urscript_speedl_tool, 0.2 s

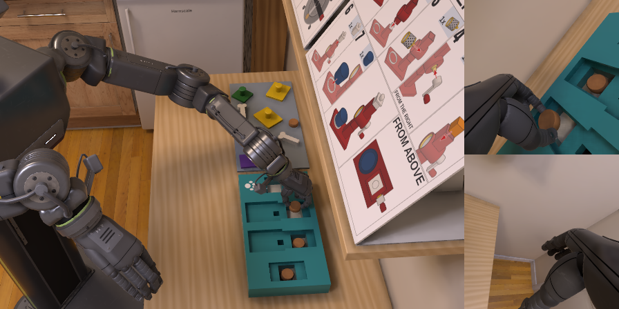R -158 679 358, 0 100 0, 87 0 -49, 81, tips 13 -10 103, 18 89 104, 3 90 105, -11 90 102, -24 88 86. L 160 1024 717, 0 100 0, -98 0 17, 14, tips 12 -20 104, 13 -57 105, 5 -37 56, -8 -35 50, -18 -34 45. Base. Camera 1093, 0 76 65, 100 0 0

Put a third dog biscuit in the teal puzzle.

speedl(in_tool([0.000, 0.000, 0.000, 0.00, 0.00, 0.00]), a=5) # right
rq_move(0) # right
set_thumb([0.000, 0.000, 0.000]) # right
set_index([0.000, 0.000, 0.000]) # right
set_middle([0.000, 0.000, 0.000]) # right
set_ring([0.000, 0.000, 0.000]) # right
set_little([0.000, 0.000, 0.000]) # right
speedl(in_tool([0.001, -0.007, 0.054, 0.00, 0.00, 0.00]), a=5) # left
rq_move(255) # left
set_thumb([0.000, 0.000, 0.000]) # left
set_index([0.000, 0.000, 0.000]) # left
set_middle([0.000, 0.000, 0.000]) # left
set_ring([0.000, 0.000, 0.000]) # left
set_little([0.000, 0.000, 0.000]) # left
set_base([0.000, 0.000, 0.00])
